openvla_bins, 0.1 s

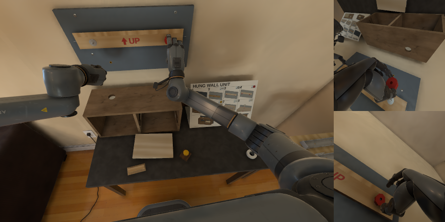R 14 -290 600, -10 -78 62, 7 -62 -78, 29, tips 17 15 123, 26 77 125, 6 44 75, -13 40 66. L -311 -163 554, -55 -57 61, -68 -13 -72, 15, tips 16 -25 124, 25 -68 125, 6 -45 64, -14 -43 57. Base. Head -9 52. Camera 810, 0 -62 -78

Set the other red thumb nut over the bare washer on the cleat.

128 128 128 128 128 128 76 128 128 128 128 128 128 128 128 128 128 128 128 127 119 125 123 126 148 0 128 128 128 128 128 128 128 128 128 128 128 128 128 128 128 128 128
